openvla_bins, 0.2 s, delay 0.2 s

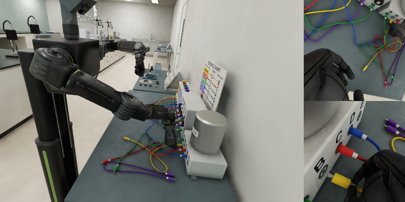R 138 260 913, 31 69 66, -11 71 -69, 0, tips 15 31 91, 16 44 92, 6 38 52, -9 36 47, -18 35 43. L -92 -180 1016, -34 63 -70, -36 -77 -52, 11, tips 14 -23 91, 14 -56 92, 6 -37 62, -9 -33 55, -18 -33 50. Base. Camera 628, 9 -91 -41

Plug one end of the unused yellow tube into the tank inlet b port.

132 128 128 128 128 125 0 128 128 128 128 128 128 128 128 128 128 128 128 128 128 128 128 128 128 128 128 128 37 128 128 128 128 128 128 128 128 128 128 128 128 128 128 128 128 128 128
